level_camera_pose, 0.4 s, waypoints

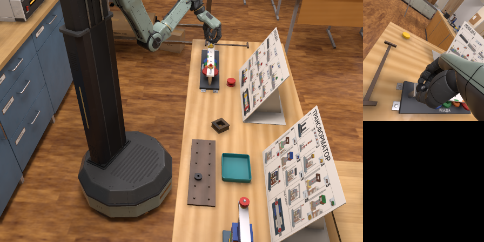R 182 953 1769, 1 100 1, 89 0 -45, 19, tips 19 37 149, 30 75 150, 8 73 149, -13 52 68. Base. Camera 1053, 1 66 75, 100 -2 0
R546738692501600501589500455019t500500500i500500500m500500500r500500500 B500500500

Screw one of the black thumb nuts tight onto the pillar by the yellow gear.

R546738692500600500588500452004t506533487i497482494m499486493
